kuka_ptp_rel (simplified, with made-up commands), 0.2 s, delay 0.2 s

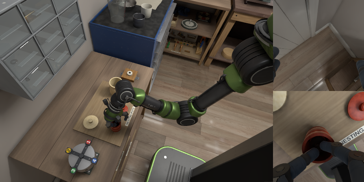R joints -21 13 112 -156 95 -33, 502 -20 824, -3 -5 -100, -46 -88 6, 22, tips 0 -8 145, 12 11 146, -12 52 147. L joints 54 24 97 44 -97 94, 492 645 856, 28 28 -92, 78 -63 4, 126, tips 0 75 145, 12 -74 147, -12 -74 147. Torso joints 503. Camera 323 274 1572, 17 -56 -81, -93 -37 6

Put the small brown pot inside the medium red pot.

R: GRIP(18.8)
R: SET_thumb({thumb_x 0.0, thumb_y 5.5, thumb_z -2.3})
R: SET_index({index_x 0.0, index_y -2.1, index_z 0.0})
